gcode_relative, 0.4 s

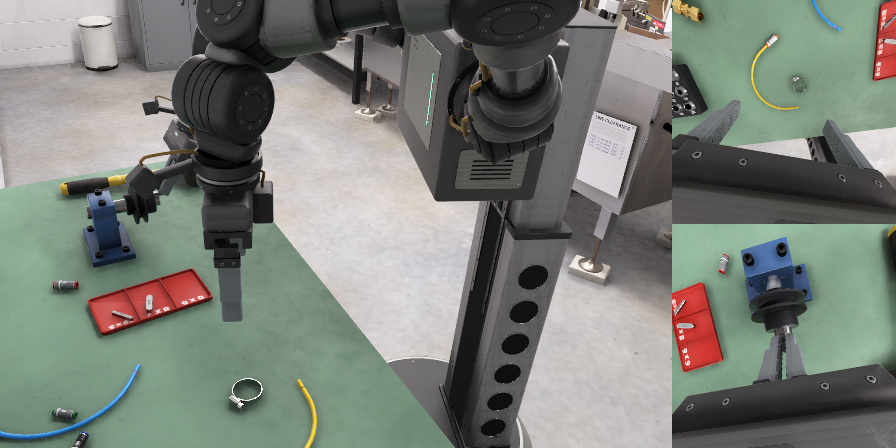R 609 -11 104, 48 18 -86, 36 -93 0, 7. L 449 476 247, 0 0 -100, 0 -100 0, 110. Camera 407 1024 653, -11 -84 -52, -99 10 4

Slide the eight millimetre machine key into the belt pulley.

T1 G91 G1 X4.4 Y1.6 Z-0.2 A0.3 B-0.5 C0.0 S22.0
T2 G91 G1 X0.1 Y-0.1 Z0.0
